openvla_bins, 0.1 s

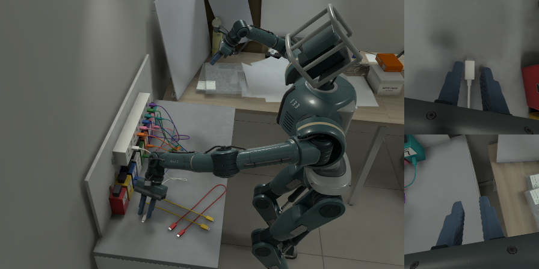R 52 -352 1812, -58 56 59, 13 -65 75, 22. L -213 293 1419, -26 96 13, -90 -29 32, 25. Base. Camera 1175, 2 -76 -65

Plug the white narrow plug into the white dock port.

128 128 128 128 128 128 51 128 129 128 128 128 128 58 128 128 128
